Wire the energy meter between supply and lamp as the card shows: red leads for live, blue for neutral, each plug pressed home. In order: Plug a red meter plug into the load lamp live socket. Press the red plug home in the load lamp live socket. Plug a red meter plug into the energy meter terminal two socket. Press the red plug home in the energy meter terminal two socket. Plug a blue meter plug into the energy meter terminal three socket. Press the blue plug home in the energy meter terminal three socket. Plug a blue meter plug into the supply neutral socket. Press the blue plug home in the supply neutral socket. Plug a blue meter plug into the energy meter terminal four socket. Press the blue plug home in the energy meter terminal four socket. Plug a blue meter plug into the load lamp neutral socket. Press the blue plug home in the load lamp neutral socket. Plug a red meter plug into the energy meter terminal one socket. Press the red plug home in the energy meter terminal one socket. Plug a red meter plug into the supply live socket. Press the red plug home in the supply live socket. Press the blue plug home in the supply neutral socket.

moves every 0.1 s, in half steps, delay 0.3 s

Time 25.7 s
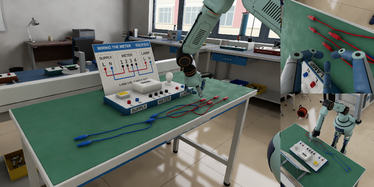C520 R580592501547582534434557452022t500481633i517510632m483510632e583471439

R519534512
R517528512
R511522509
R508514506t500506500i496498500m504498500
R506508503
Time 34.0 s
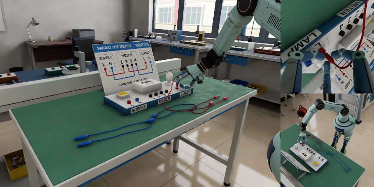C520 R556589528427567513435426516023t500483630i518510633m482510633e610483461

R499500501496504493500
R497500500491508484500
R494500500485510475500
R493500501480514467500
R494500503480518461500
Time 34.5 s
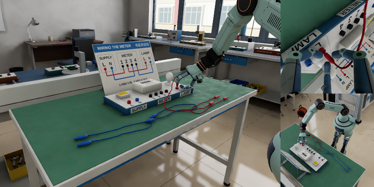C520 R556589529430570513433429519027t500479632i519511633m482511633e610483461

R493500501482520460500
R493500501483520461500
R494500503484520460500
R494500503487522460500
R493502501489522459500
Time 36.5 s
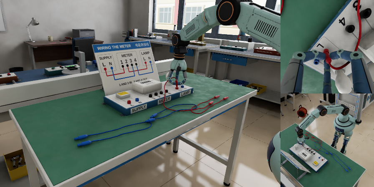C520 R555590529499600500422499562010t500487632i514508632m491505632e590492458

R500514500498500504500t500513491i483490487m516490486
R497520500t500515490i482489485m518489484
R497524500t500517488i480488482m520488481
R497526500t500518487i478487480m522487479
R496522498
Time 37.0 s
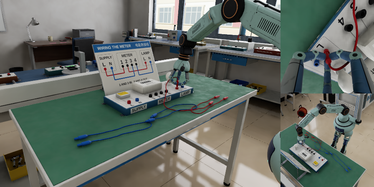C520 R556591529485599499423489563008t500488632i512507631m492505631e595490459

hold
R497516500
R497508500
R497504500
R496498498
hold
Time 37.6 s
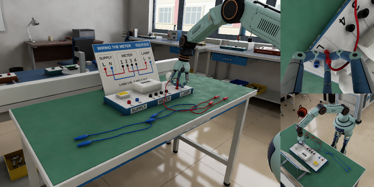C520 R556592529485599499423489563008t500488632i512507631m492506631e595491459

R497498500
Rt500519485i477487479m522486477
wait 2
Rt500517487i479488482m520488480
Rt500508493i488494491m510494490
Rt500497499i500500499m497501499
Rt500493501i504503501m492504501
Rt500493501i505504501m491505501
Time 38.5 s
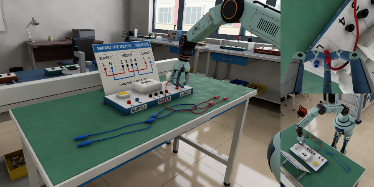C520 R556592529486599499423490563008t500488632i512506632m492505632e595490459

hold
Rt500499500i503503501
Rm500501500
hold
Rm501500500
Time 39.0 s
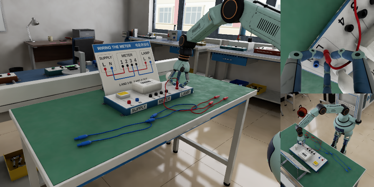C520 R555592529485599499423490563023t500480633i517509633m483509633e594490459

R499488499
R499468499
R500450500501498499500
R501440499503492497500i501500500
R504434493507482493500i500500499
R511430482515470489500i499500500
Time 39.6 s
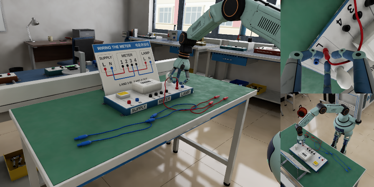C520 R555587529485599499423489563023t500481633i517510633m484510633e595488458

R521436467516462485500
R530452453515458484500i499499500
R536470445515456481500
R540484441515456481500
R540496441513458479500
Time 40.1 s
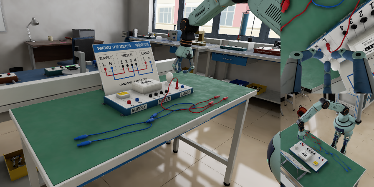C520 R559570524494600507409491540023t500481633i517510633m484510633e596473449

R539504442512458478500
R539508442511458476500
R539510442509458475500
R537510443508460473500
R539512445507460472500
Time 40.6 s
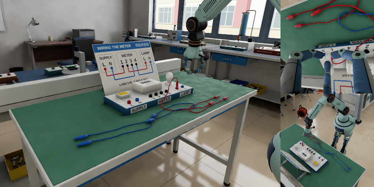C520 R570568509506598521400507500022t500481633i517510633m484510633e598457434

R539518445505460473500
R541526448504460472500
R540538455504460469500
R537552466504462469500
R529564481503462468500
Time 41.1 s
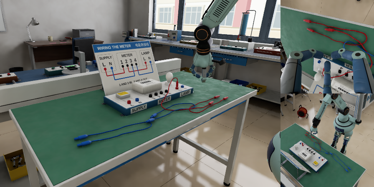C520 R581571493519593533412531463022t500481633i517510633m484510633e600449424

R521572497501464469500
R514568506501472475500
R508552509502480482500
R504532507502488490500
R503514503
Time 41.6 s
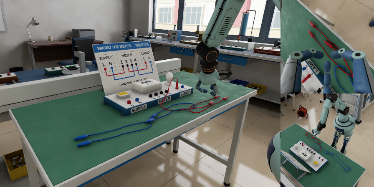C520 R590587488531585543443553438022t500481633i517510633m484510633e593455428

hold
hold
hold
hold
hold
hold
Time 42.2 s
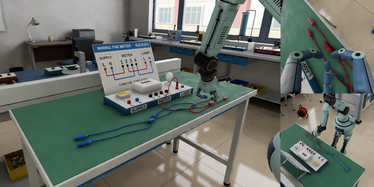C520 R591593489533582546451557434022t500481633i517510633m484510633e589461433

R503510506499504499500t500493500i506504500m493503500
R507524513499508499500
R511532520499512499500
R512534522501512499500
R514532517500508500500
R511526515
R508520512
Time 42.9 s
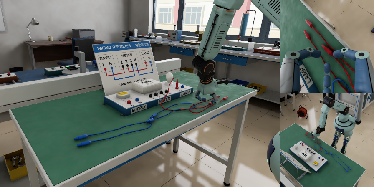C520 R592598492537582543447557437036t500474633i522513633m477513633e587465437

R507514507
hold
Rm500501501
Rt500506500i497499501m504499501
R501504501
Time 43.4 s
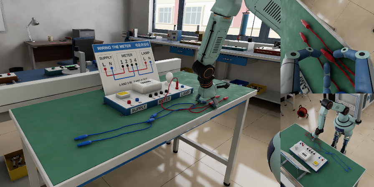C520 R595604495538582542445557438036t500474633i522512632m477512632e587471442

R501506501i496498501m504499501
R500504500501500499500t500503500i496498501m504499501
Rt500503500i496499501m504499501
Rt500503500i495499500m505498500
Rt500504500i495498500m505498500
Rt500504500i495498500m505498500
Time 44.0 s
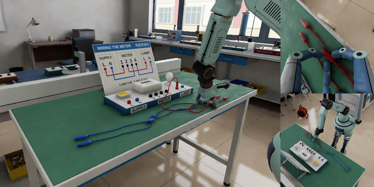C520 R595604495538582542445557439026t500480633i519510633m481510633e587471442

Rt500504500i495498500m505498500
Rt500499500i497500500m505498500
Rt500502499i496499498m504499498
Rt500505497i493497496m506497496
Ri493497495m507498495
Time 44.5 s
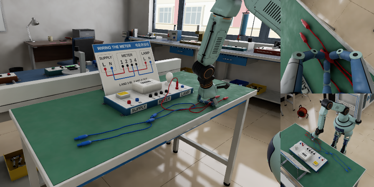C520 R595604495538582543446557439014t500484633i513507633m487506633e587471442

R500504500i494498496m506498496
Ri493498496
Rt500502500
R501504499
R501506499
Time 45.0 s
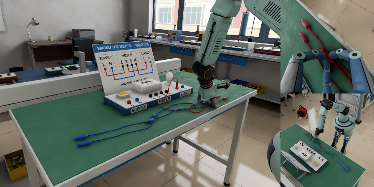C520 R595604495539582543446558439011t500487631i513505633m488506633e587471442

hold
hold
R500508500
hold
hold
hold
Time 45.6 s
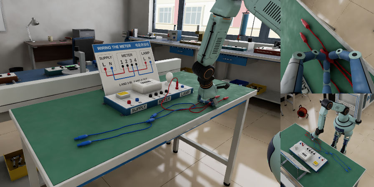C520 R595604495539582543446558439011t500487631i513505633m488505633e586471442

R501506499
R501498499
R500488500
R500472500
R500458500t500502499i492498496m507498496
R500448500i492497495m507497495
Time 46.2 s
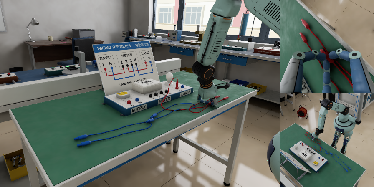C520 R595604495539582543446558439011t500487631i513505633m488505633e587471442

R500442500m508497495
R500446500
R501456499
R500474500i492497495
R500492500t500502499i491497494
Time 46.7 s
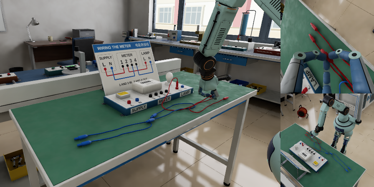C520 R595592495538582543446557439009t500489630i513505633m488505633e591463436

hold
Rm509497494
R497498500499502501500
R487482501500504508500
R476464503501508521500
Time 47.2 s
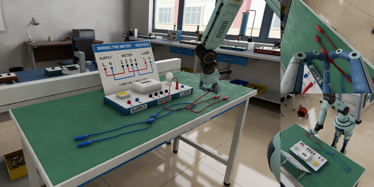C520 R595586495538582543446557439009t500489630i513505633m488505633e593458433

R462446503500512533500
R450436505499516540500
R440438506497518544500
R433448508497518547500
R429460506494518546500
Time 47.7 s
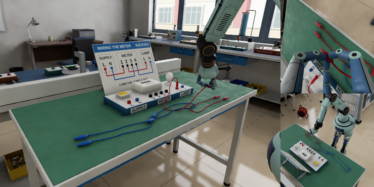C520 R589579496529587541434549442009t500489630i513505633m488505633e597453428

R426470506491520546500
R425480507490520548500
R423488509488520546500
R422494507486520546500
R422496507484518548500
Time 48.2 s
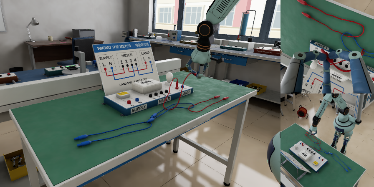C520 R570566497497594535411514456009t500489630i513505633m488505633e603447421

R422496507483518546500
R420498508483518546500
R418504508480518546500
R419512507479516545500t500501501m510498494
R422530507477516543500
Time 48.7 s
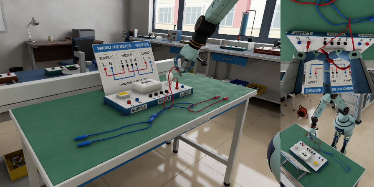C520 R549564499464589527408471474009t500489630i513505633m488505633e602449425

R432552506476514544500t500501500
R456568506477512540500i490498493
R480574505480510535500
R496566501488506522500
R501550499495502510500
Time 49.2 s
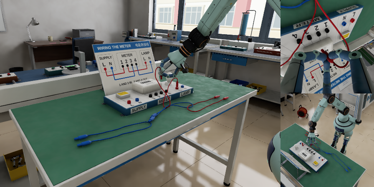C520 R527569501435573519425434498009t500489631i513505633m488505633e596460436

R500526497
R500510497499500501500
hold
hold
hold
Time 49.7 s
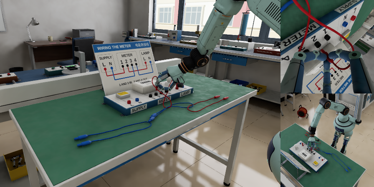C520 R524583501424563516437423508009t500489630i513505633m488505633e593472446

hold
Ri489498493
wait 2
R500510500499500499500
R501518499496500496500
R500516500t500500501
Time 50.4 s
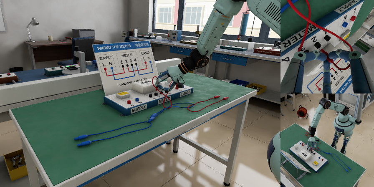C520 R524583501424563516437422509009t500489630i513505633m488505633e593472447

R496510501
R494506503t500502499i490497494m509496494
R496504504t500503499
R497506503
R500508500
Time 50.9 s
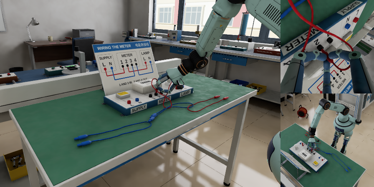C520 R524587501425565514436424510009t500489631i513505633m488505633e592474448

R500510500i490496494m510496494
R500512500
hold
hold
hold
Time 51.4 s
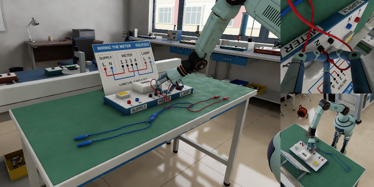C520 R523588502425565515436424510008t500491630i512506633m488505633e591475448

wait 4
R502504496
R503504494
R503506497
R501508499
hold
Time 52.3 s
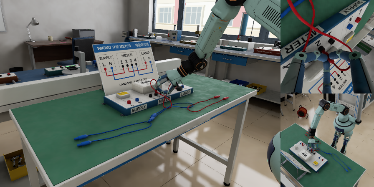C520 R523588502425565515436424510008t500492630i512507634m488505634e591476449

hold
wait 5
Rt500500499i491496494m509497494
Rt500495501i497499496m503500496
Rt500489503i504503499m496504499
Rt500488503i506505500m494506500
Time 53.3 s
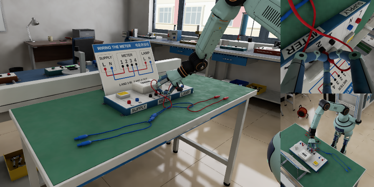C520 R524589501425565515436424510008t500491630i513506634m488505634e591476449

R500502500i506505500m493506500
Ri504503500m496503500
hold
hold
Rt500498501
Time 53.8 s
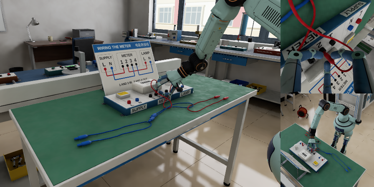C520 R524589501425565515436424510024t500480632i517510633m483510633e591476449

Ri500499500
R499502499495502494500
R497502500488508484500
R494500500484512474500t500497501
R493500501480516467500
R494498503479518462500t500501500
